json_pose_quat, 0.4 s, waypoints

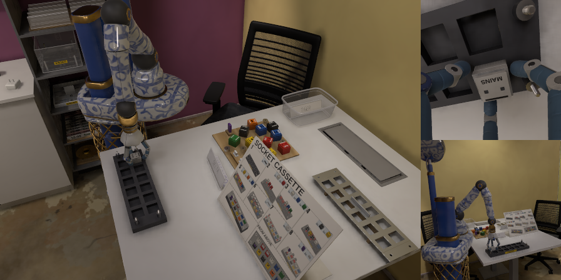R 77 -309 44, -3 -1 -100, 21 98 -2, 53, tips 0 -36 147, 30 17 147, -29 16 146. Base. Camera 578 -1227 962, -15 75 -64, 98 18 -2
{"arm": {"position": [0.077, -0.309, 0.044], "rotation": [0.012, -0.104, -0.994, 0.008], "gripper": 0.053, "thumb": [0.000, -0.036, 0.147], "index": [0.030, 0.017, 0.147], "middle": [-0.029, 0.016, 0.146]}, "base": [0.000, 0.000, 0.000]}

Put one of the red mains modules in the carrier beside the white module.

{"arm": {"position": [0.078, -0.308, 0.053], "rotation": [0.012, -0.108, -0.994, 0.008], "gripper": 0.055, "thumb": [0.000, -0.035, 0.147], "middle": [-0.030, 0.016, 0.146]}}
